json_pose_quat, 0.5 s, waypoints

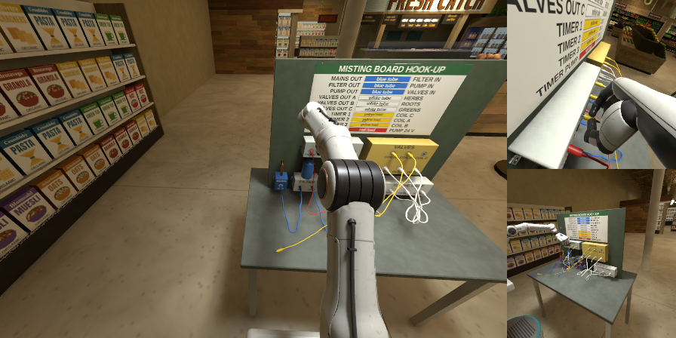R 821 -169 1098, 34 -1 -94, -2 -100 0, 0, tips 22 53 155, 27 78 158, 9 64 88, -14 62 79, -32 59 72. Base. Camera 29 160 1584, 81 3 -59, 4 -100 0
{"arm": {"position": [0.821, -0.169, 1.098], "rotation": [0.002, 0.985, -0.010, 0.171], "gripper": 0.000, "thumb": [0.022, 0.053, 0.155], "index": [0.027, 0.078, 0.158], "middle": [0.009, 0.064, 0.088], "ring": [-0.014, 0.062, 0.079], "little": [-0.032, 0.059, 0.072]}, "base": [0.000, 0.000, 0.000]}

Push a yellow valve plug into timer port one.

{"arm": {"position": [0.833, -0.167, 1.099], "rotation": [0.006, 0.987, -0.034, 0.160], "thumb": [0.027, 0.076, 0.142], "index": [0.031, 0.054, 0.142], "ring": [-0.014, 0.062, 0.078], "little": [-0.031, 0.059, 0.072]}}
